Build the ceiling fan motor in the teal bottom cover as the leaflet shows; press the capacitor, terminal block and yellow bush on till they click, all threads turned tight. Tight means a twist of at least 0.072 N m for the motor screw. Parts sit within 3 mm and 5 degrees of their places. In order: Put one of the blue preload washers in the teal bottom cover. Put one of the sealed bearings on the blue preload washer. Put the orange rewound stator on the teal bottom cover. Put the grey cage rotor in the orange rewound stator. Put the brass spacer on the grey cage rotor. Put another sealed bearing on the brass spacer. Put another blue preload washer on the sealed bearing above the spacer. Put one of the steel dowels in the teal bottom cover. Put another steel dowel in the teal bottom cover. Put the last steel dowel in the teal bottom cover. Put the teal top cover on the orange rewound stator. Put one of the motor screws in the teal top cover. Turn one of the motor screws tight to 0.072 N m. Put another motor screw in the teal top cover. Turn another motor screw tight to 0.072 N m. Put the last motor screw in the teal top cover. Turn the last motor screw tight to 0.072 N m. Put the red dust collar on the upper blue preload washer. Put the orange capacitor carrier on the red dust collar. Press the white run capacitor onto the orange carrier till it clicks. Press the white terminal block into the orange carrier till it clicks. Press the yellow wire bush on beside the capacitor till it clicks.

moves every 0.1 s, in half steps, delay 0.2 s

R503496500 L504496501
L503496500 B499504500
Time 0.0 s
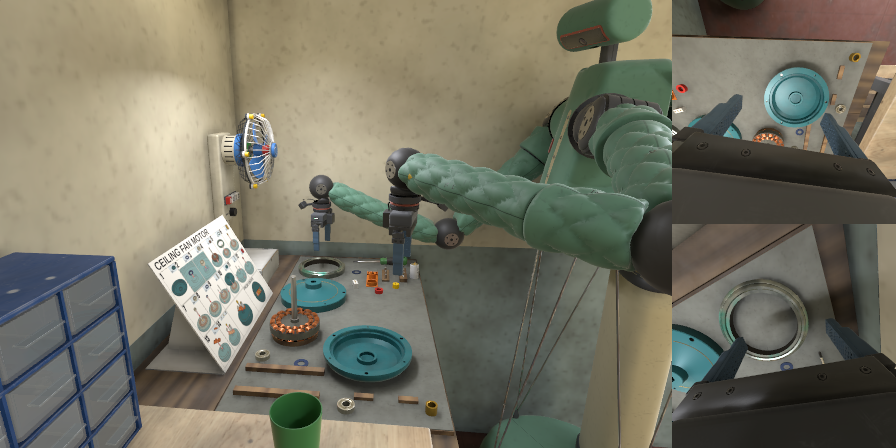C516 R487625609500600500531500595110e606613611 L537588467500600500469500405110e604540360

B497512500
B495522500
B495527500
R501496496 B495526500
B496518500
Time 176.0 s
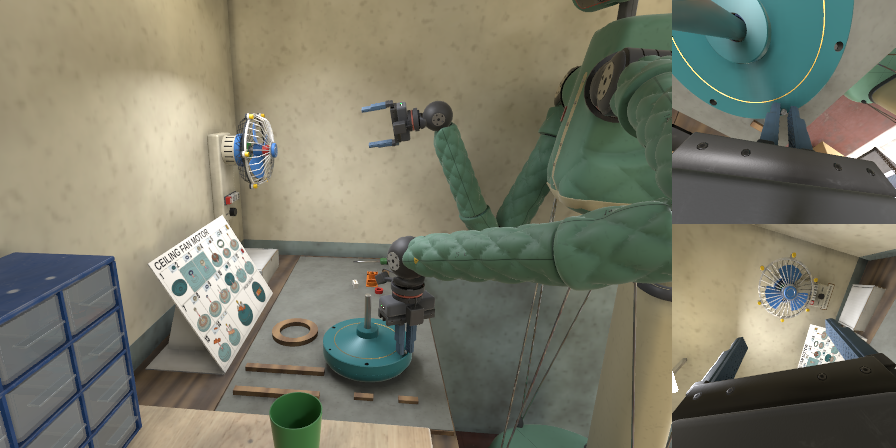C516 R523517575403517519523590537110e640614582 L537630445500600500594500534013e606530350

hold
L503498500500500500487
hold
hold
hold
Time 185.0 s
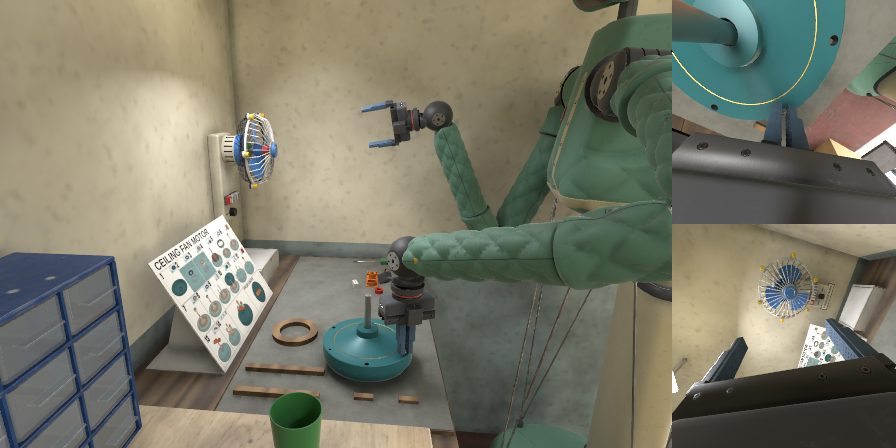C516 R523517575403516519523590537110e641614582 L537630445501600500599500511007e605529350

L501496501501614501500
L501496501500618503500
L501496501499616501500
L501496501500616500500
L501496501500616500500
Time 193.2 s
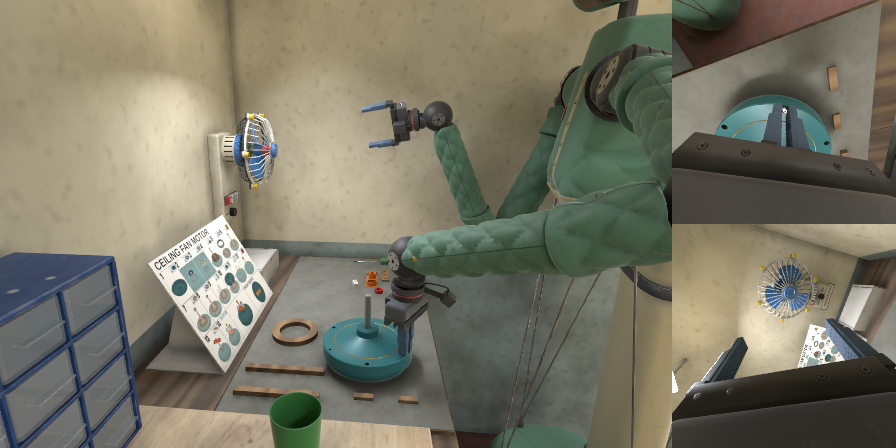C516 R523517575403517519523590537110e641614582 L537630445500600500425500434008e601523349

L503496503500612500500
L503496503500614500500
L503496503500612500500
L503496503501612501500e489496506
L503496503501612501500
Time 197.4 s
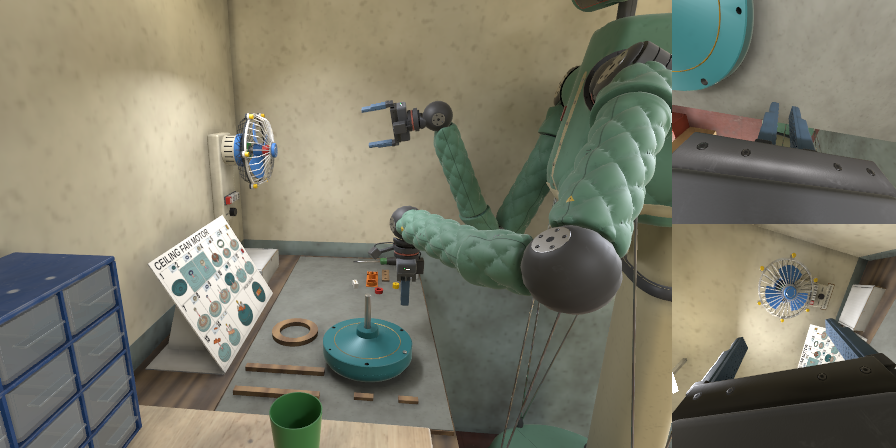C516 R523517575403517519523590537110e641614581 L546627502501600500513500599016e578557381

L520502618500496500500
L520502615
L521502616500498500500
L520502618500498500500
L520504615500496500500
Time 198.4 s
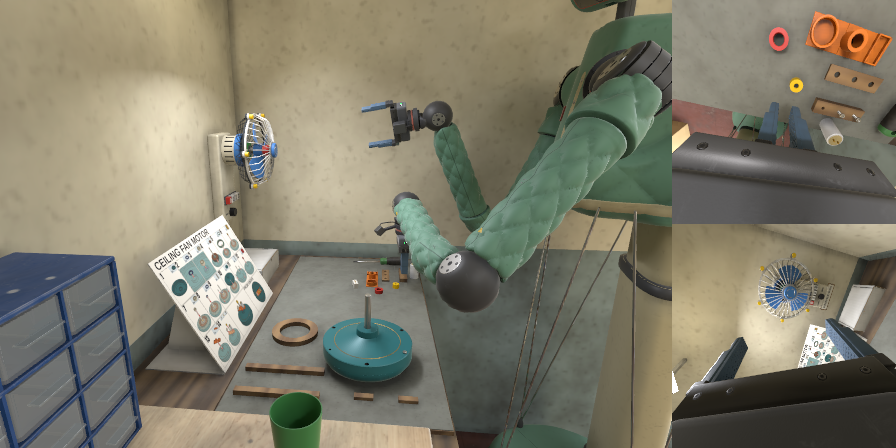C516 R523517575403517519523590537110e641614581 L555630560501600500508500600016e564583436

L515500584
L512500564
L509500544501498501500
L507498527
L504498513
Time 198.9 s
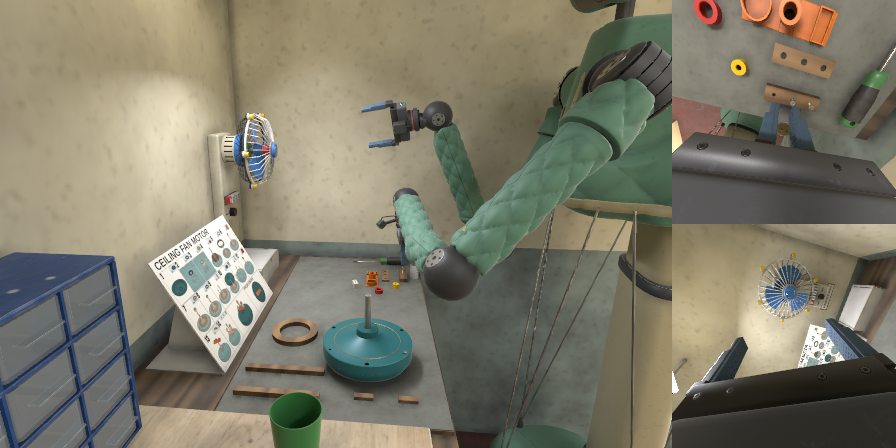C516 R523517575403517519523590537110e640614581 L559631580501600500506500600016e563587455

hold
hold
hold
hold
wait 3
L501500501
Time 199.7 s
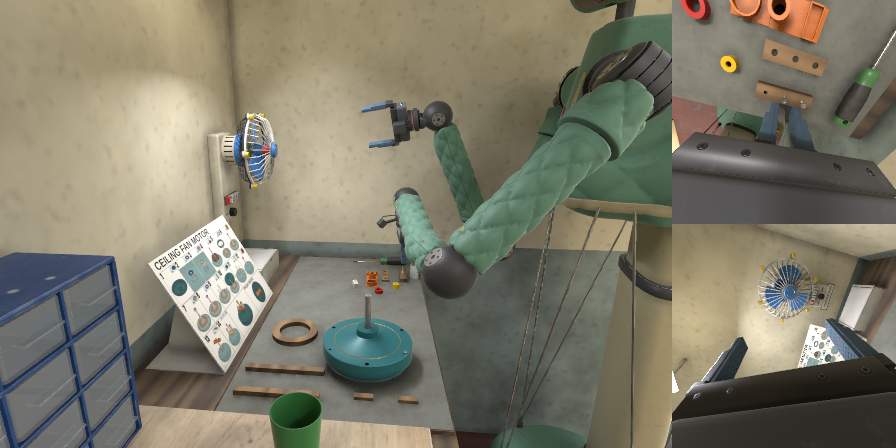C516 R523517575403517519523590537110e640614581 L559631581500600500506500600016e564587456

L501506501
L501514501
L501520501
L501522501
L501522501
L501518501
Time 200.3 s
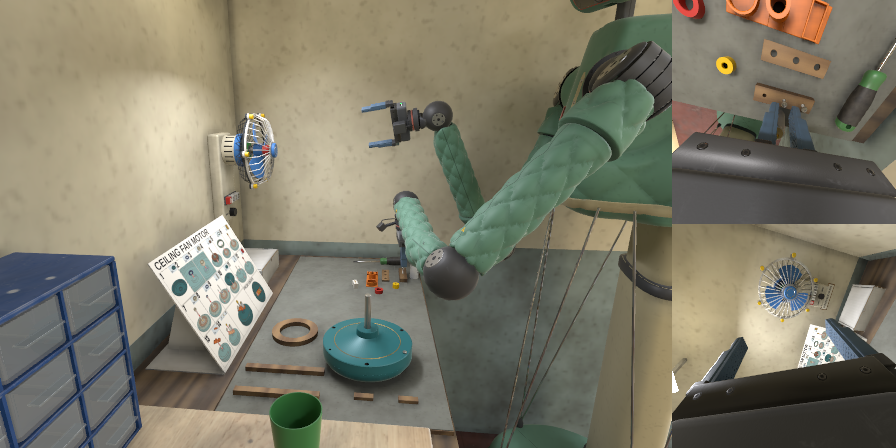C516 R523517575403517519523590537110e640614581 L559635581500600500506500600016e565588456

L501510501
hold
hold
L501498501
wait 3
L503498500500500500484
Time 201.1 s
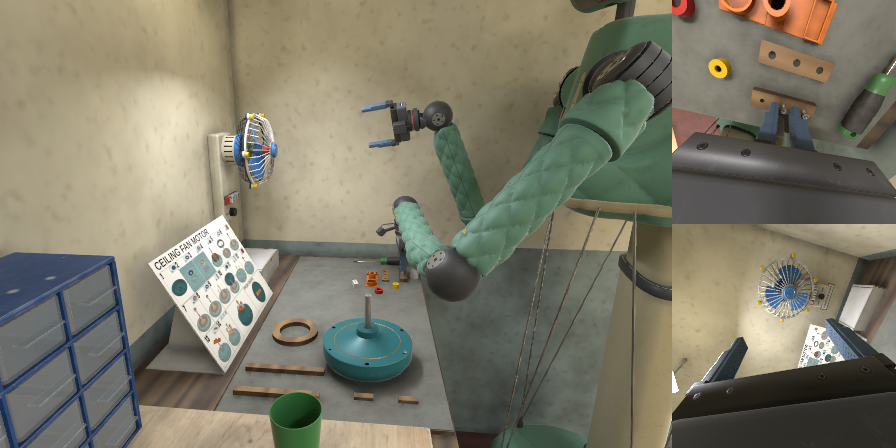C516 R523517575403517519523590537110e640614581 L558638582500600500506500600016e565589456

hold
hold
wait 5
L503490503
L503482503
L501472501
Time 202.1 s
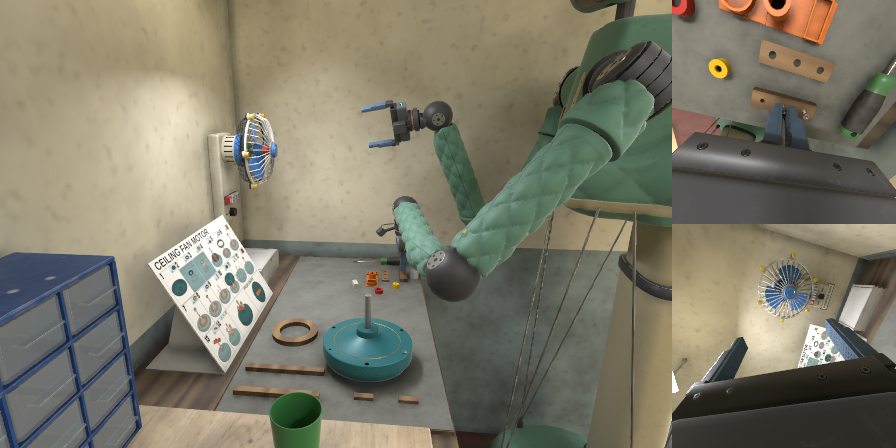C516 R523517575403517519523590537110e640614581 L558638582500600501506499600008e565589456

L501468499
L500466497
L497466491499496501500
L492472477497492500500
L486480460499488499500
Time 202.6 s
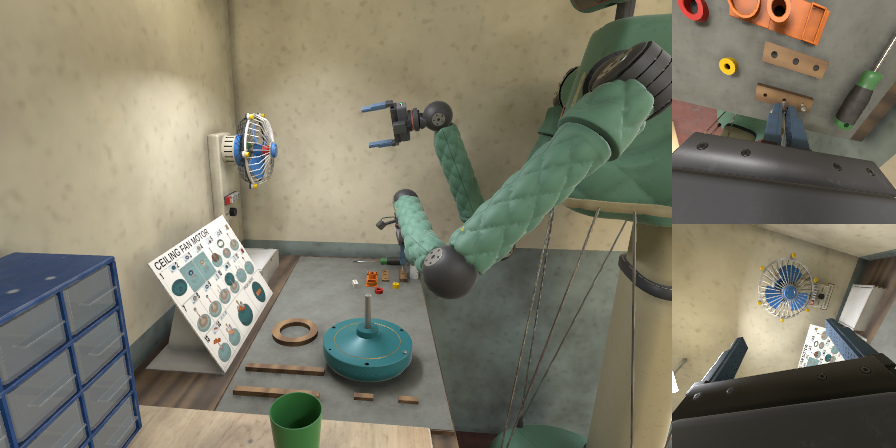C516 R523517575403516519523590537110e640614581 L558630581500600500505500600008e563587456

L477486442500482500500e509498449
L468488428500478500500
L461488412500474500500
L459488403500472500500
L456488398500470500500
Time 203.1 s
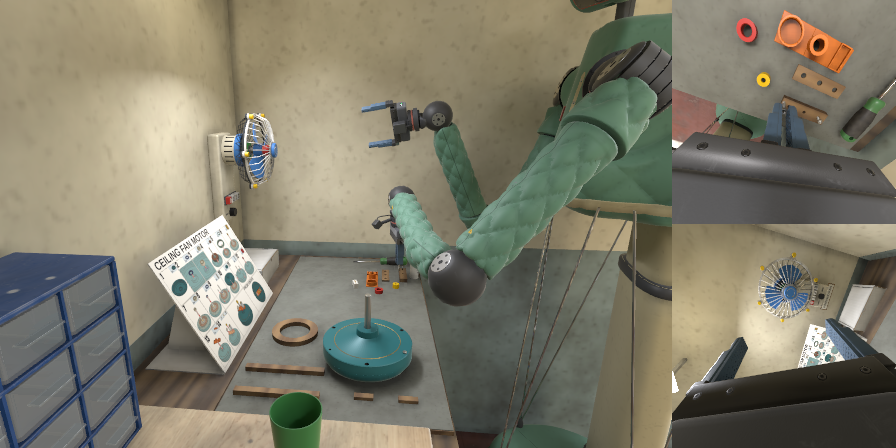C516 R523517575403516519523590537110e640614581 L552627568501600500491500600008e564586445

L457488402500470500500
L456486400499468501500
L457488399497468500500e522480420
L457486399499470501500e524478421
L457488402500470500500
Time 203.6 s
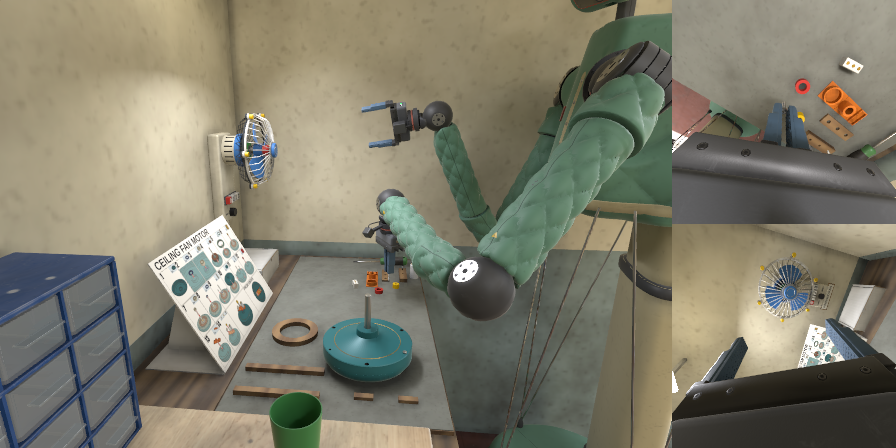C516 R523517575403517519523590537110e640614581 L538624539500600500462500592008e569580418

L454486399500470500500
L456486400500470500500
L457486399499470501500
L457486399499468501500
L457486399499468499500
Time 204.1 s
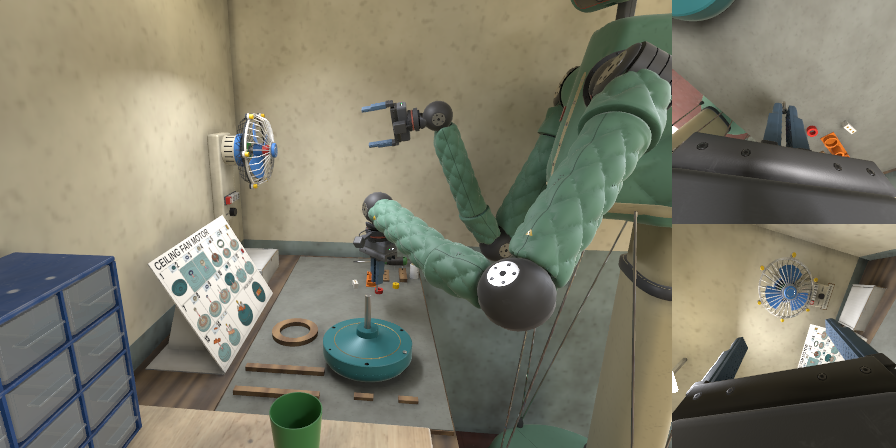C516 R523517575403517519523590537110e640614581 L527621513500600501439500579008e576572397

L456488400499470499500
L456486400499470501500
L456486400499470501500
L457486399500470500500
L457488399500470500500
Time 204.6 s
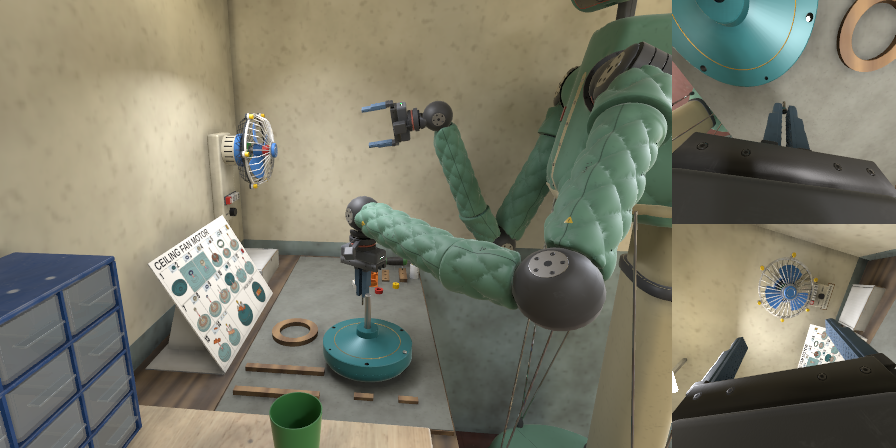C516 R523517575403517519523590537110e640614581 L515619487500600500419500559008e582561381

L459492401499470501500
L454496399499468501500
L460504408500472500500e520482475
L463508416500474500500
L472512435499480501500
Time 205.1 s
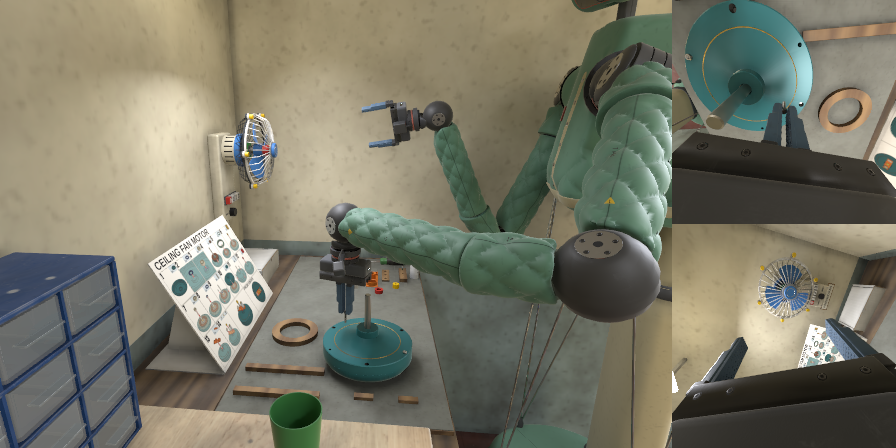C516 R523517575403516519523590537110e640614581 L504618464500600500407500538008e587553371

L478512449499484501500
L488510467499490501500
L495506480500494500500
hold
hold
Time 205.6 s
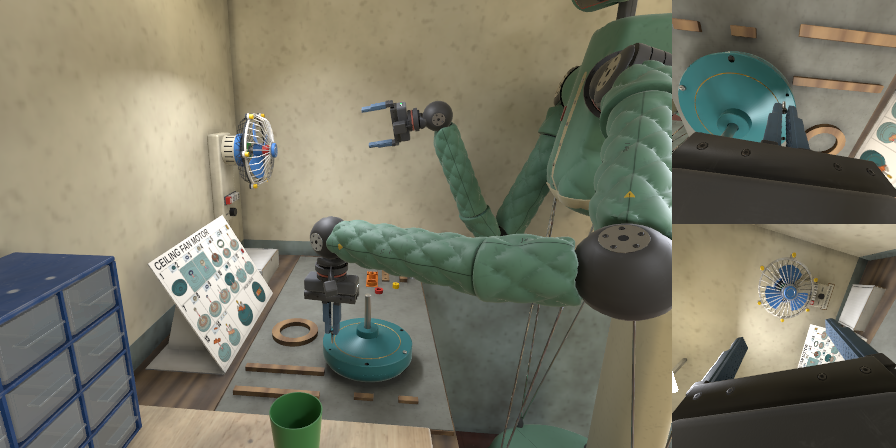C516 R523517575403517519523590537110e641614582 L497622449500600500403500524008e591549366

L503496503
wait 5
L503496500
L500498500
L499500499
L499504499
L500506497
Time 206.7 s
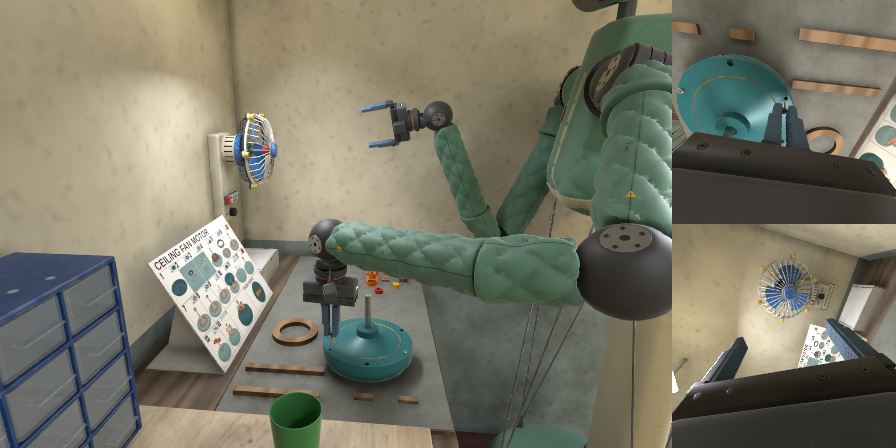C516 R523517575403516519523590537110e641614582 L497622449500600500403500523008e591549366

L500508497
L501508499
L501506501
L501504501
hold
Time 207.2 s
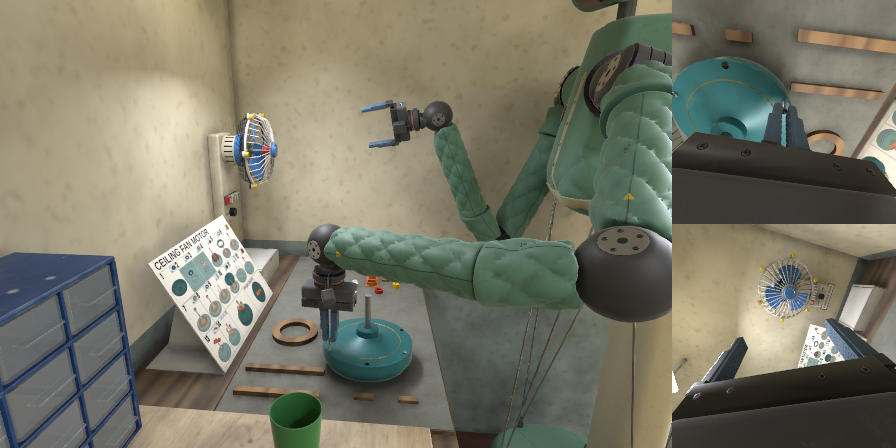C516 R523517575403517519523590537110e641614582 L496625448501600500403500523008e591550367

L503498500
hold
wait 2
L501502501
L501508501
L504514501
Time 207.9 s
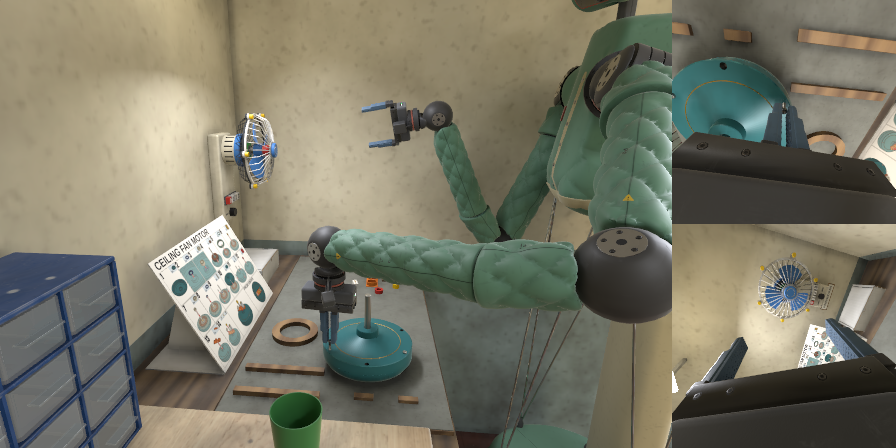C516 R523517575403516519523590537110e641614582 L496626448500600500403500523008e591551367

L504516501
L503514503
L501508501
hold
hold
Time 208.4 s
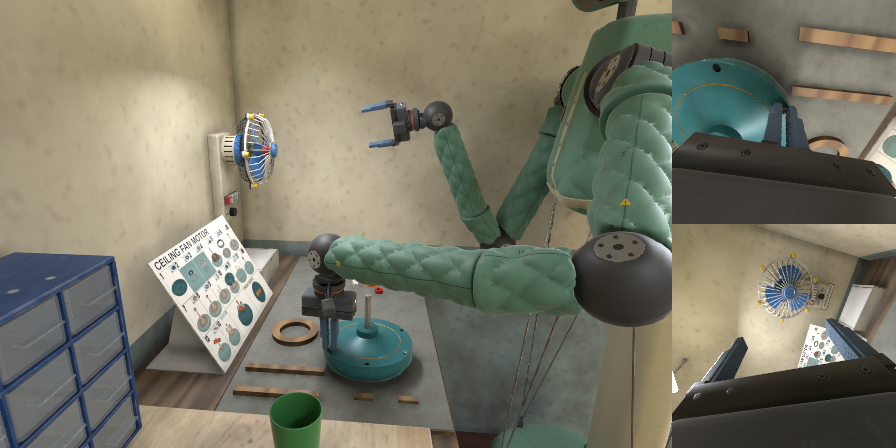C516 R523517575403516519523590537110e641614582 L496630448500600500403500523008e591552368

hold
L503502503500528500500
L503502503500556500500
L504502501500582500500
L504502501501594501500
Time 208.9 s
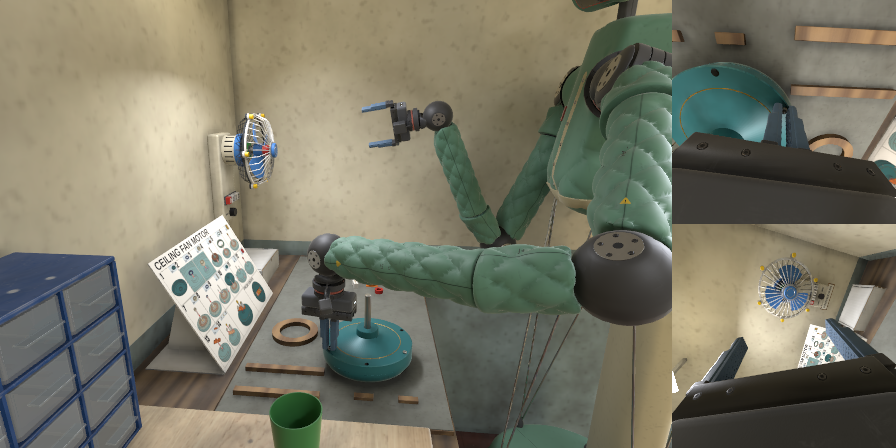C516 R523517575403516519523590537110e641614582 L496630448501600500409500541008e590551368

L504502501500600500500
L504502501500602500500
L504502501500602500500
L504502501500604500500
L504502501500600500500
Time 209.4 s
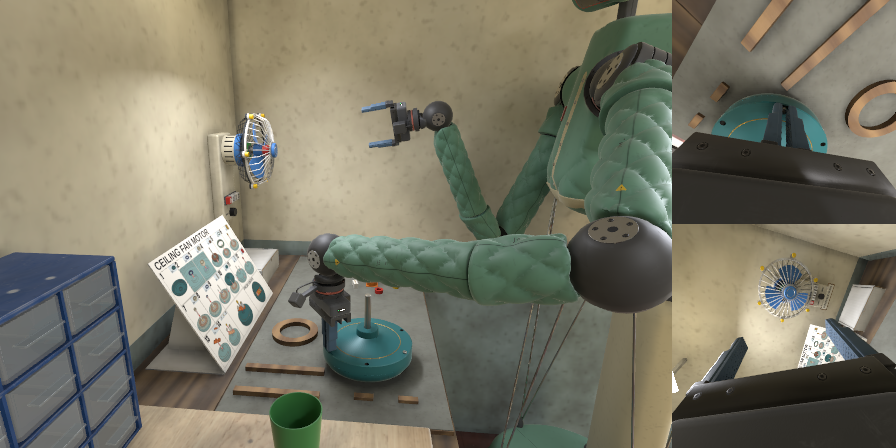C516 R523517575403517519523590537110e641614582 L496630448500600500463500593008e588547367

L504502501500600500500
L504502501500590500500
L504502501500576500500
L503502500500546500500
hold
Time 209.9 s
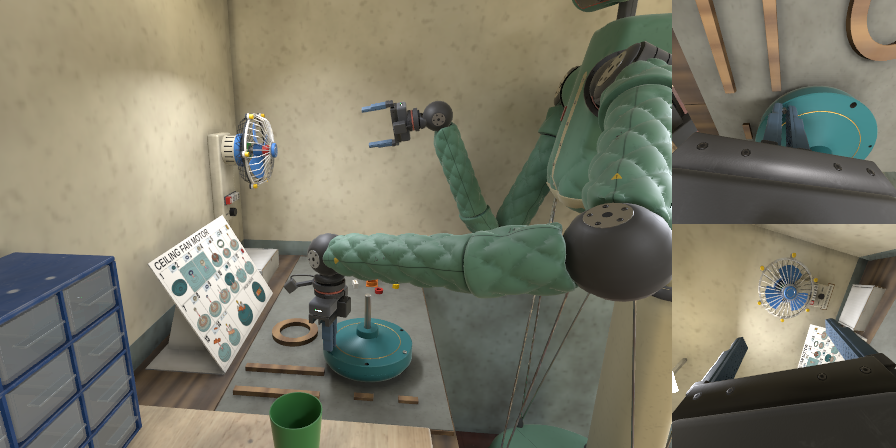C516 R523517575403516519523590537110e641614582 L496630448500600500549500587008e586542366

hold
hold
L503500500500500500510
L503500500500496500505
L504498501500468500500
L504496501500436500500
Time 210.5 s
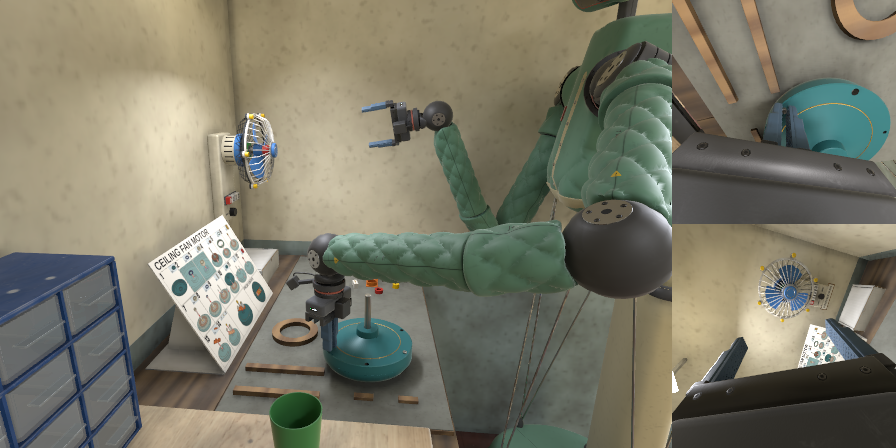C516 R523517575403516519523590537110e641614582 L496630448500600500556500583014e586542366

L504494501500410500500
L503496503500396500500
L503496503500386500500
L503498500500382500500
L501496499499384501500
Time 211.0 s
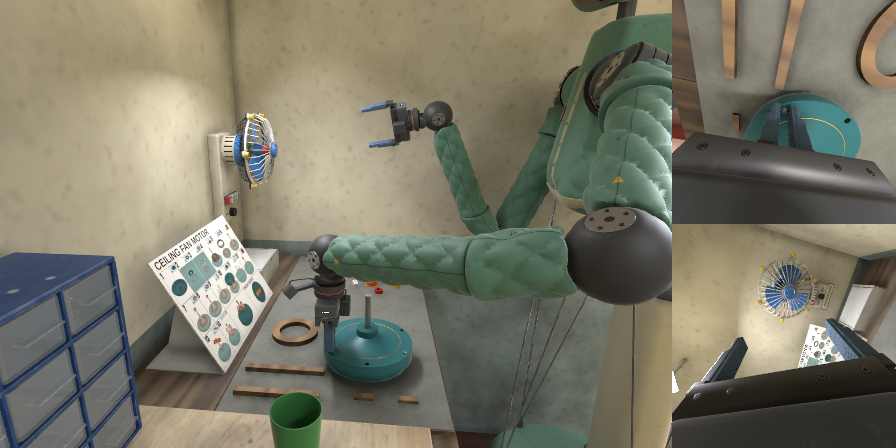C516 R523517575403516519523590537110e641614582 L496630449501600500491500600013e588545366

L503496500499386499500
L503496503500386500500
L503498503500384500500
L501498501500384500500
L503496500499386499500
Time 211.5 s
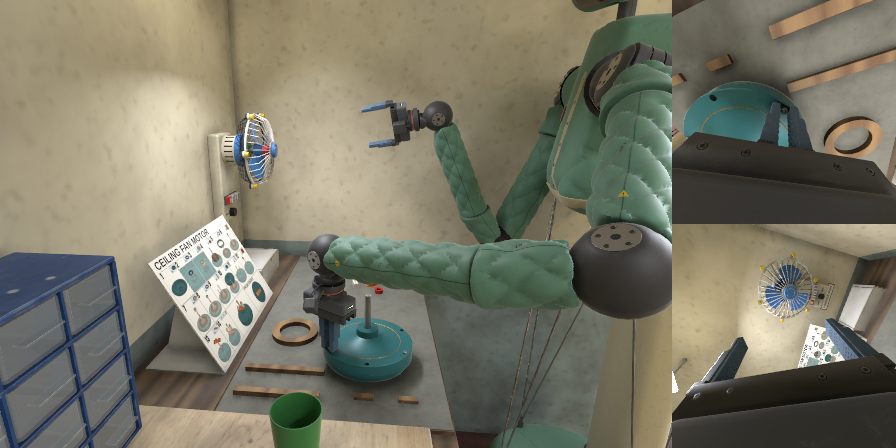C516 R523517575403517519523590537110e641614582 L496630448500600501410500543013e591551367

L503496500499384499500
L503496503499386501500
L501496501499386501500e515548524
L503498503500386500500
L503498500500384500500
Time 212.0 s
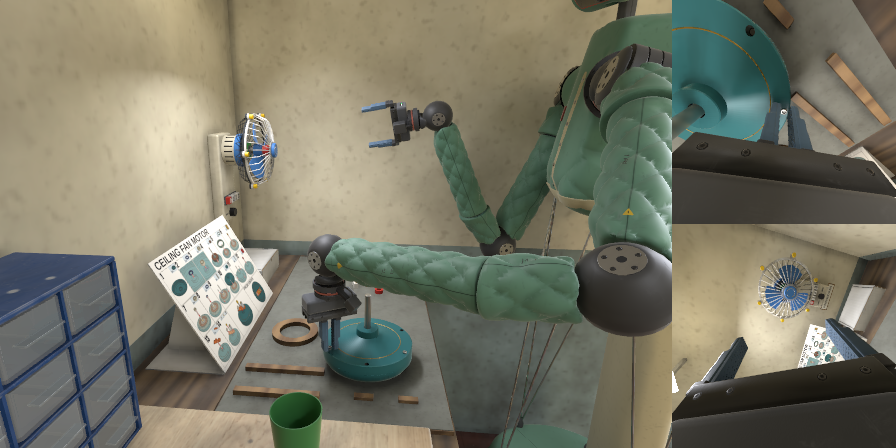C516 R523517575403517519523590537110e641614582 L496630448500600500416500446013e595559370

L503496500500384500500
L503496500500384500500
L501496501500386500500
L503498503500386500500
L501498501499384499500
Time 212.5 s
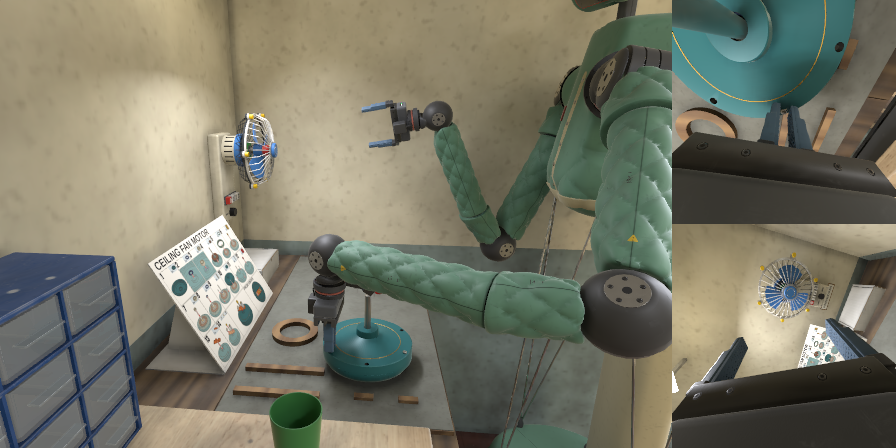C516 R523517575403517519523590537110e641614582 L496630448500600500502500400013e600571376

L503498500499384499500
L501496501499384501500
L504496501499386501500
L504496501500388500500
L504496501500384500500
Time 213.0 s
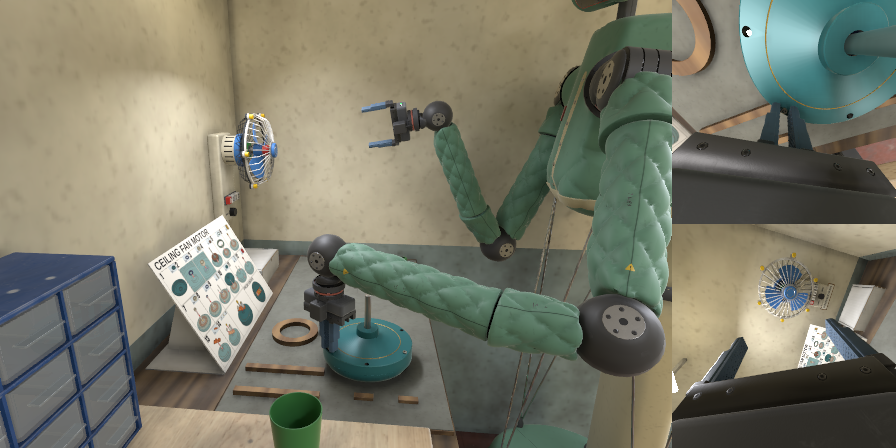C516 R523517575403517519523590537110e641614582 L496630448500600500586500450013e607587388

L503498503499386499500
L503498503497386500500e509558584
L501498501497388500500
L501496501499398501500
L501496501500418500500e502536574
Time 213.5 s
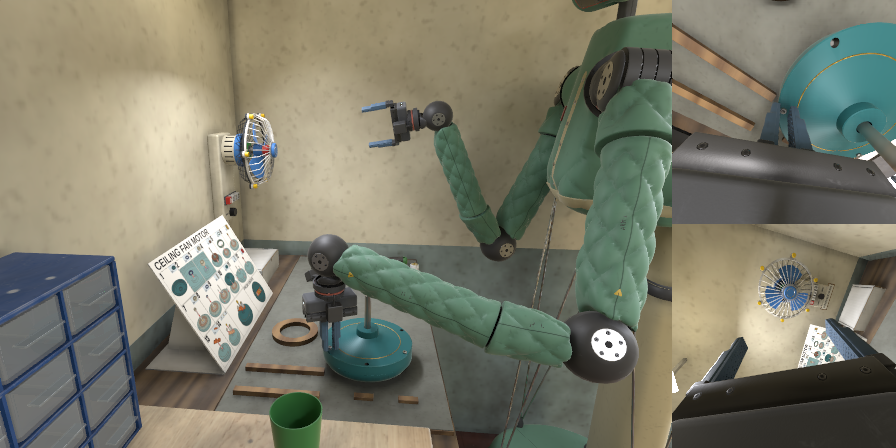C516 R523517575403517519523590537110e641614581 L496630448500600500588500548013e613603408

L501496501500450500500
hold
hold
hold
L503496500499500501487
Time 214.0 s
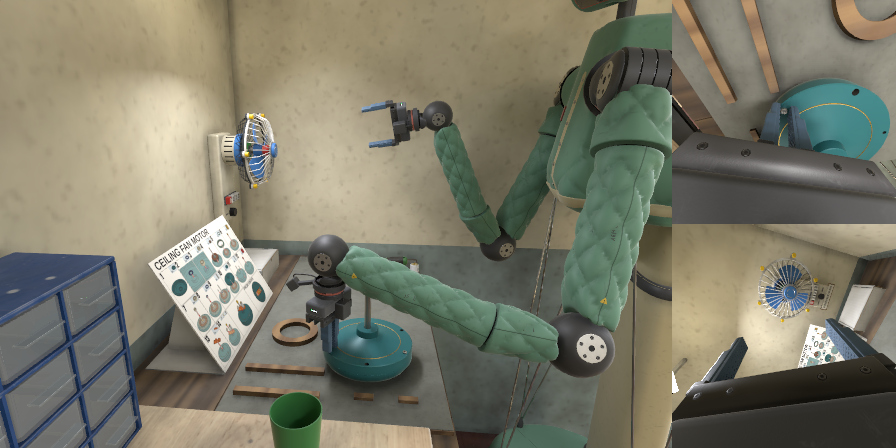C516 R523517575403516519523590537110e641614581 L496630448500600501555499584013e614608418

hold
L503496503
hold
L503496503500518500500
L501496501500548500500
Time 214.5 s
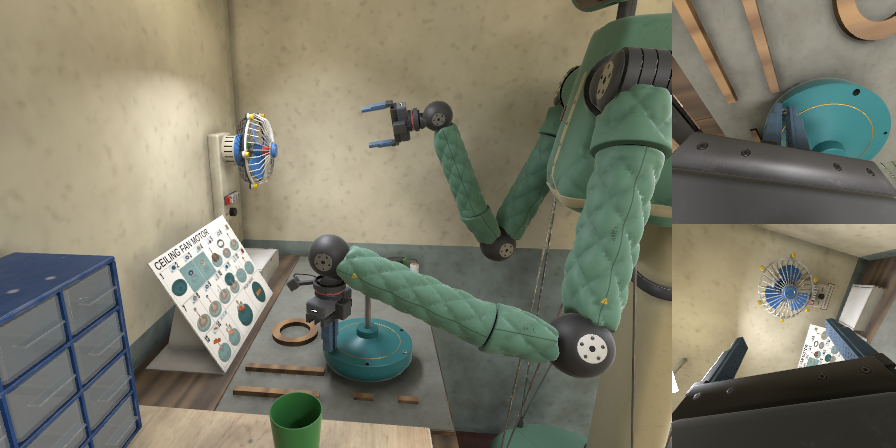C516 R523517575403517519523590537110e641614581 L496630448500600500555500584008e614608418

L501496501500580500500e478460432
L503496500500600500500
L503496500500612500500
L501496501499614501500e470436420
L503496503499616501500
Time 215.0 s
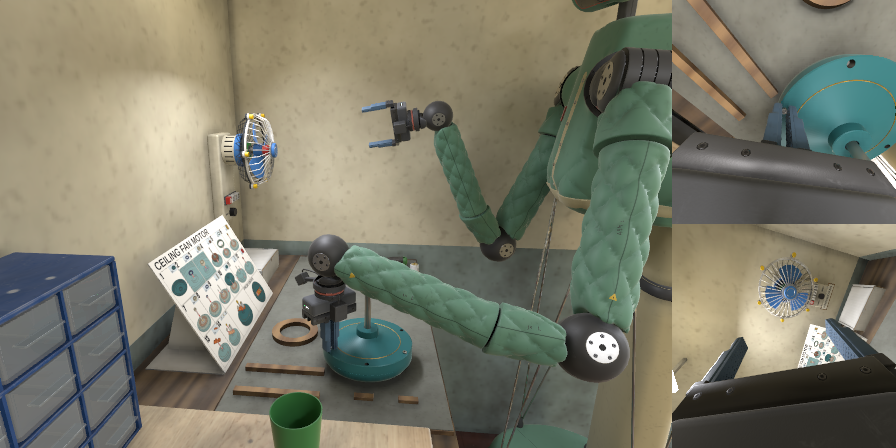C516 R523517575403516519523590537110e640614581 L496630448500600500588500548008e612601406

L503496503500616500500
L503496503500614500500
L503496503500616500500
L504496501500616500500
L504496501500618500500
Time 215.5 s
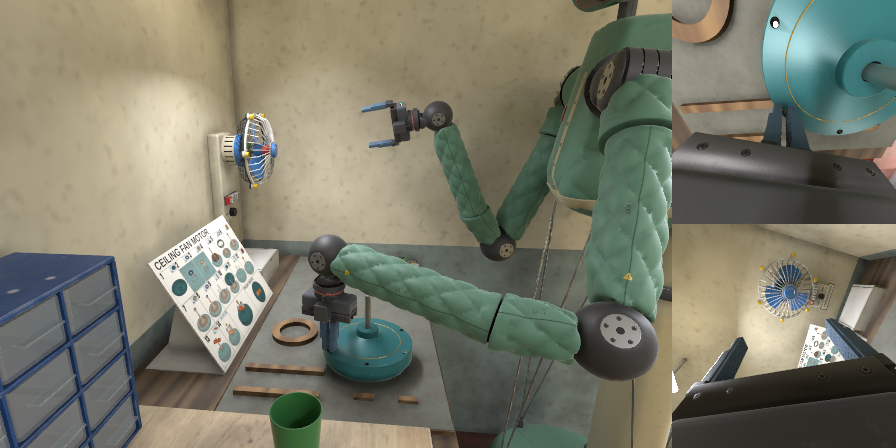C516 R523517575403516519523590537110e640614582 L496630448500600500582500443008e605582384

L504496501500616500500
L504494501500614500500
L504494501500616500500
L504494501500616500500
L504494501500616500500
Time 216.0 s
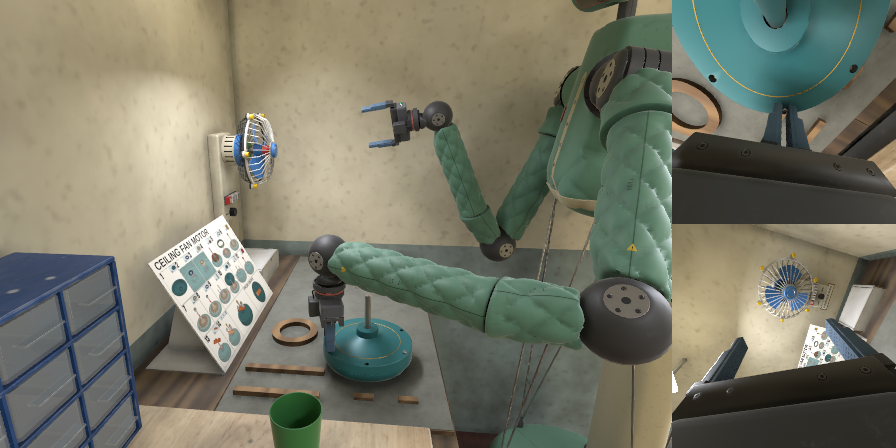C516 R523517575403517519523590537110e641614582 L496630448500600500493500400008e598568374

L504494501500616500500
L504494501500614500500
L504494501500616500500
L503494500500616500500
L503494500499616501500
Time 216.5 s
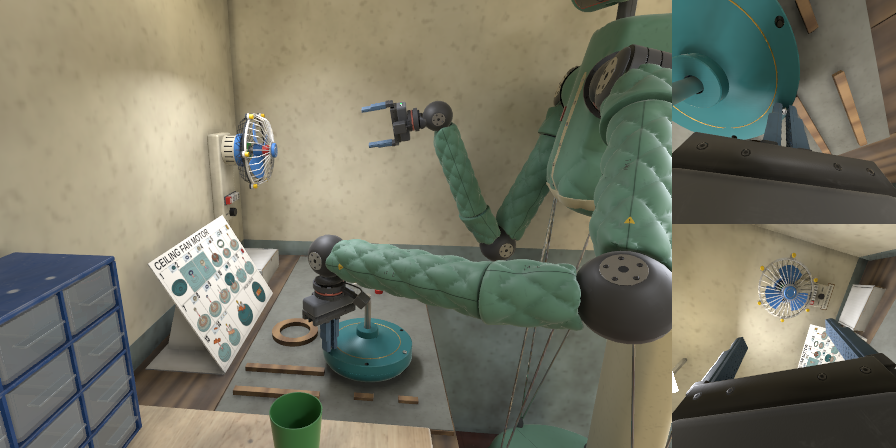C516 R523517575403517519523590537110e641614582 L496630448500600501416500445008e594559370

L503494500499614501500
L503494500499616501500
L503494500500616500500
L503494500500616500500
L503494500499614501500
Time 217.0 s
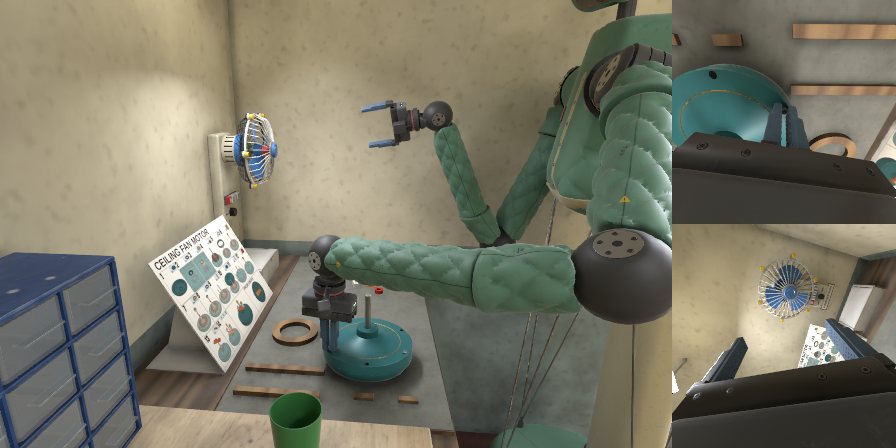C516 R523517575403517519523590537110e641614582 L496630448500600501414500552008e590549367

L503494500499616501500
L501494501500614500500
L501494501500614500500
L501494501500606500500
L501494501499596501500
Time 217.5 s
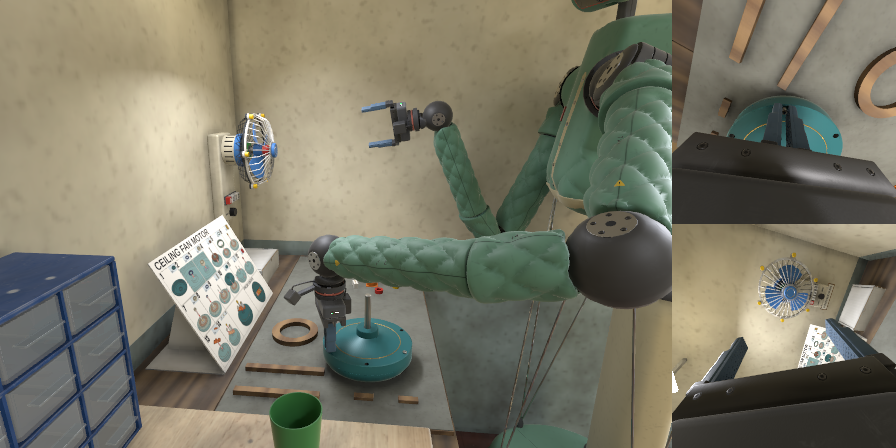C516 R523517575403516519523590537110e641614581 L496630448501600500499500600008e587544366

L501494501499568501500
L501494501500534500500
hold
hold
hold
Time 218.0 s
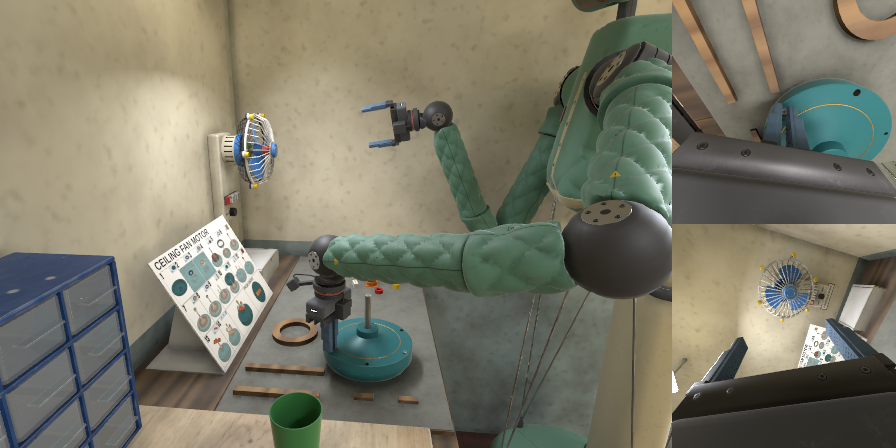C516 R523517575403517519523590537110e641614582 L496630448501600500556500583008e586542366

hold
L501492501
hold
hold
L501490501501500501510
L501490501501500501505
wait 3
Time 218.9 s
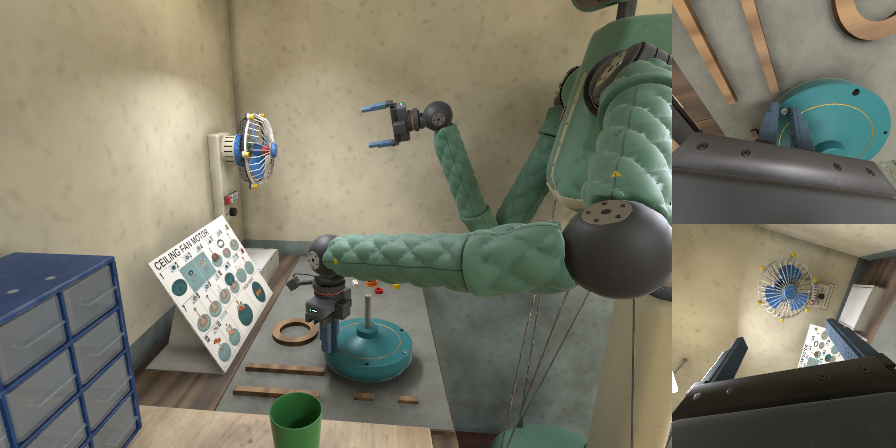C516 R523517575403516519523590537110e641614582 L496629448500600500555500583013e586541365

hold
L503498500500484500500
L503498500500454500500
L503498500499422499500
L503496503499400499500
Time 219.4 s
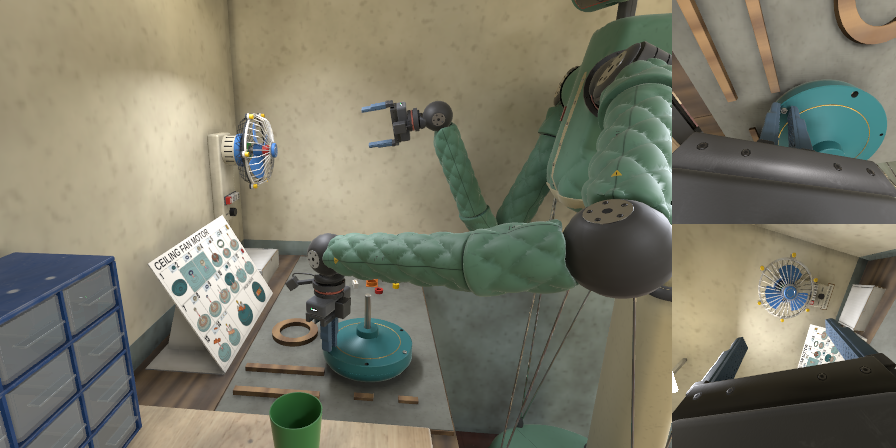C516 R523517575403517519523590537110e641614582 L496630448500600500543500590013e586542365

L503496503499390501500
L503496503499386501500
L503498500500384500500
L501496501500384500500
L503498500500384500500
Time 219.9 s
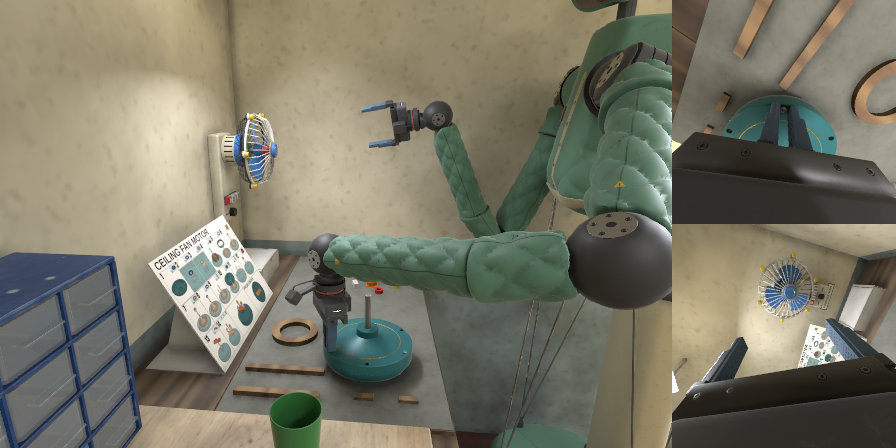C516 R523517575403517519523590537110e641614582 L496630448500600500452500588013e588546366

L503496503500384500500
L504496501500384500500
L501496501500384500500
L503498500499384499500
L501496501499382499500
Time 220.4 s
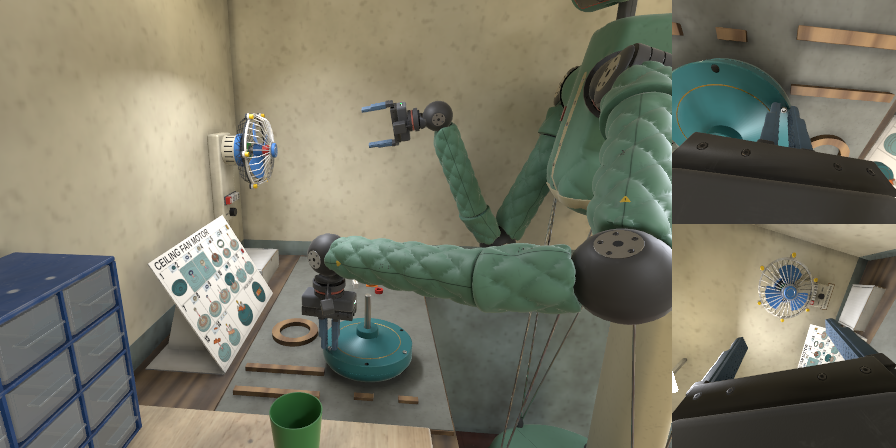C516 R523517575403517519523590537110e641614582 L496630448500600501400500505013e591553368

L503496500500386500500
L503496500499386501500
L504498501500386500500
L503496503500384500500
L501496501500384500500e517556534
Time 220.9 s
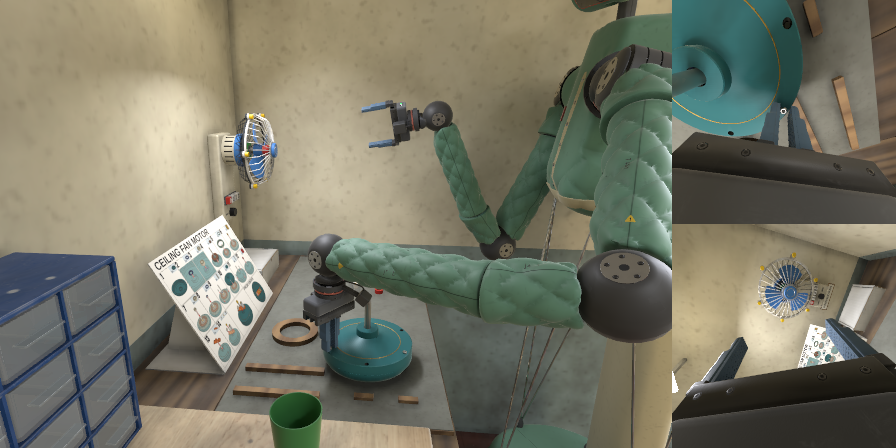C516 R523517575403517519523590537110e641614582 L496630448500600500444500417013e595561371

L501496501499384499500
L503498503500384500500
L504498501500384500500
L503496500499384501500
L503496500499384499500
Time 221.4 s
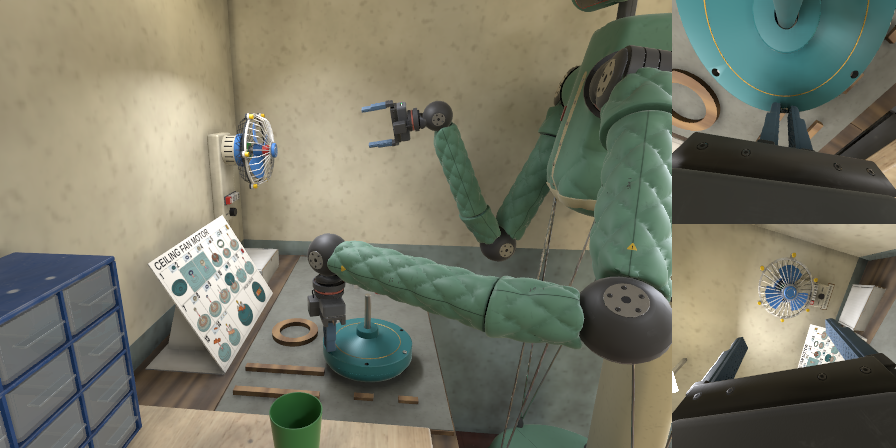C516 R523517575403517519523590537110e641614582 L496630448500600501541501409013e602574378

L501496501500384500500
L501498501500386500500
L503498503497384500500
L503496503497386500500
L504498501499386501500e513560577
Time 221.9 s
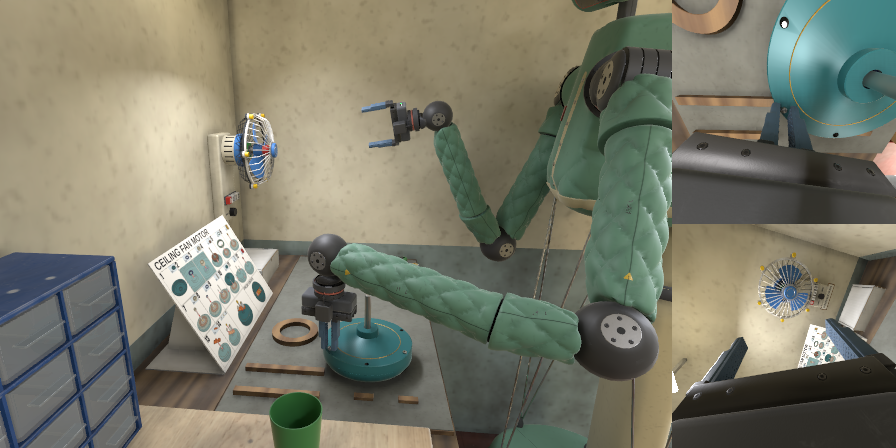C516 R523517575403517519523590537110e641614582 L496630448500600500599500489013e608590392

L503498500500384500500
L503496500500394500500
L503496503499406499500e503544578
L503496503497432500500
L501496501497468500500
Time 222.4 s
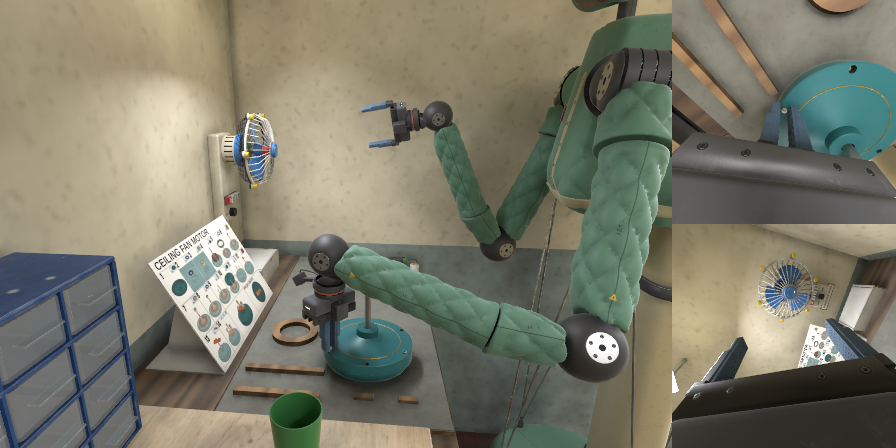C516 R523517575403517519523590537110e640614581 L496630448501600501566499575013e613605412

hold
hold
hold
L501496501
hold
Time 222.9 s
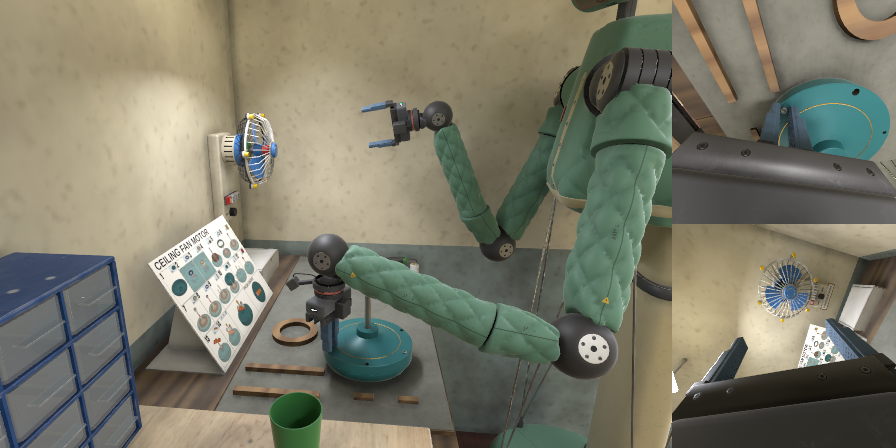C516 R523517575403517519523590537110e640614581 L496630448501600500555500584013e613607415

L501498501
hold
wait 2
L504496501501500501487
hold
hold
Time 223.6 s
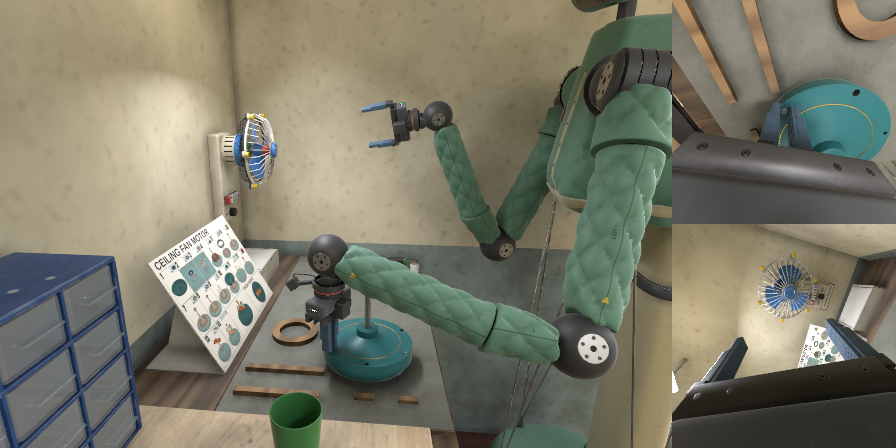C516 R523517575403517519523590537110e640614581 L496630448501600500555500584013e613607415

L501496501
hold
hold
L501496501500518500500
L501496501500548500500
L501496501500578500500e480458436
